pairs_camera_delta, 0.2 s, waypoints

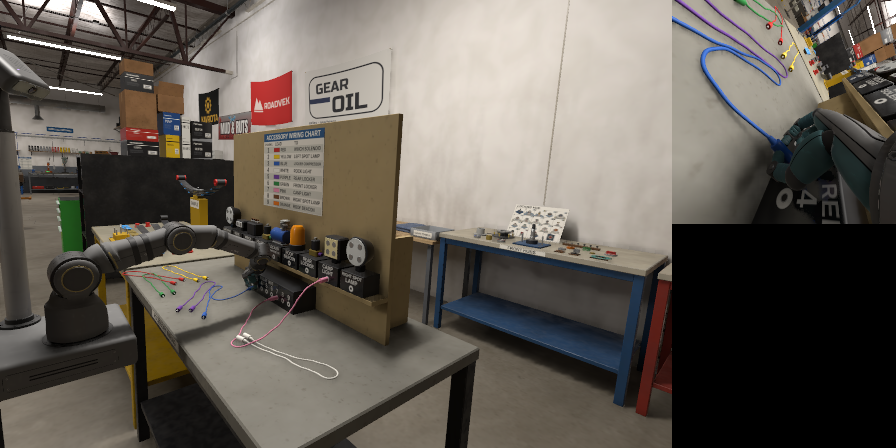R -337 262 1422, 7 93 36, -66 -23 71, 3, tips 16 27 90, 16 48 92, 5 38 53. Base. Camera 1383, 4 -99 -15

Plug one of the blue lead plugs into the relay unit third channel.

position x=+7 y=-3 z=+4 rotation rx=+0.1 ry=+0.1 rz=+0.0 grip=-3 thumb thumb_x=+2 thumb_y=+16 thumb_z=-8 index index_x=+2 index_y=-15 index_z=-10 middle middle_x=+0 middle_y=+0 middle_z=+0 | base forward=+0 left=+0 turn_left=+0.0
